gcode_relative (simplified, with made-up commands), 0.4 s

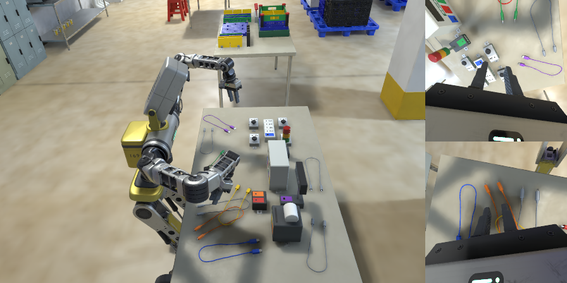R 300 -227 152, -40 -33 -86, -48 87 -11, 23. L 384 344 329, 17 -1 -99, -74 66 -13, 34. Base. Camera 442 -1187 1208, -10 79 -60, 99 8 -7

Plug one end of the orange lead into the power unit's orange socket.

T1 G91 G1 X-32.7 Y-7.1 Z-62.9 A-1.8 B13.9 C8.5 S22.7
T2 G91 G1 X-3.2 Y39.8 Z-37.7 A-6.1 B-3.3 C24.7 S33.9
